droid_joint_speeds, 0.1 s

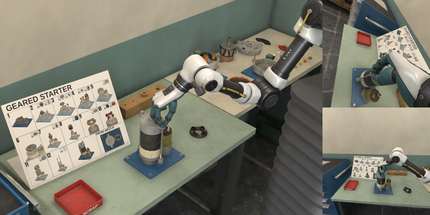R joints 19 9 102 0 -85 15, 522 -303 205, 1 0 -100, 97 -26 1, 1, tips 13 40 124, 25 54 126, 7 57 126, -10 43 56, -22 42 51. Torso joints 449. Base. Camera 1197 760 1107, -44 -71 -56, -86 50 5

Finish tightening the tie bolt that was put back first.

[0.26, -0.50, -0.57, -1.46, -0.28, 1.60, 1.00, 0.000, 0.000, 0.000, 0.000, 0.000, 0.000, 0.000, 0.000, 0.000, 0.000, 0.000, 0.000, 0.000, 0.000, 0.000, 0.000, 0.000, 0.000, 0.00]
